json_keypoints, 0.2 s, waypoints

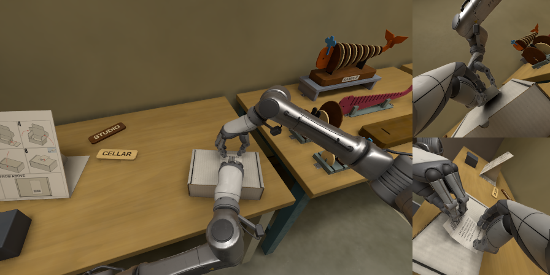R 612 -70 109, -5 -1 -100, 3 100 -1, 35, tips 14 25 134, 25 76 135, 7 76 135, -11 77 131. L 533 -65 114, 77 -2 -64, -64 11 -76, 0, tips 18 -46 133, 26 -59 135, 7 -57 135, -11 -47 60. Base. Head 2 44. Camera 137 3 641, 72 3 -70, 4 -100 0
{"right": {"points": [618.0, -68.6, 228.5, 611.4, -96.8, 108.9, 613.2, -42.2, 108.4], "thumb": [14.4, 25.1, 134.2], "index": [24.6, 75.9, 135.3], "middle": [6.9, 75.8, 135.2], "ring": [-11.5, 76.7, 131.5]}, "left": {"points": [441.3, -62.5, 191.5, 526.9, -63.6, 106.8, 539.7, -65.8, 122.1], "thumb": [17.8, -45.9, 133.3], "index": [25.8, -58.7, 134.8], "middle": [6.6, -57.3, 134.7], "ring": [-10.7, -46.9, 60.4]}, "base": [0.0, 0.0, 0.000], "head": [0.036, 0.767]}

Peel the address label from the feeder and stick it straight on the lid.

{"right": {"points": [617.0, -68.7, 224.5, 610.9, -96.3, 104.8, 612.7, -41.9, 104.5], "thumb": [13.9, 25.2, 134.1], "index": [24.6, 75.7, 135.3], "ring": [-11.5, 77.8, 131.4]}, "left": {"points": [441.4, -62.8, 191.7, 527.0, -63.8, 106.9, 539.7, -66.0, 122.2], "thumb": [11.9, -57.1, 127.9], "index": [24.4, -52.5, 132.4], "middle": [6.5, -51.4, 131.6], "ring": [-10.7, -47.0, 60.4]}, "base": [0.3, 0.0, 0.001], "head": [0.039, 0.767]}
